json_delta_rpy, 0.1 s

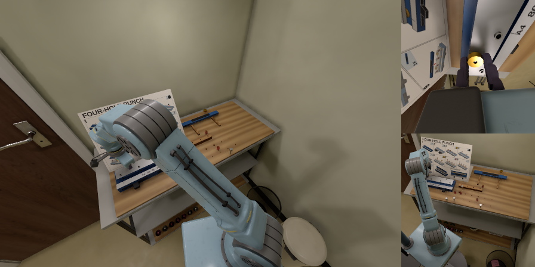R 447 430 83, 0 1 -100, -77 -64 0, 25. Head -12 45. Camera 19 168 643, 69 -14 -71, -20 -98 0

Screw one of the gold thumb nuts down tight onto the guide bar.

{"arm": {"position": {"x": 0.9, "y": -1.5, "z": 0.0}, "rotation": {"roll": 0.0, "pitch": -0.1, "yaw": -12.0}, "grip": 0.00}}
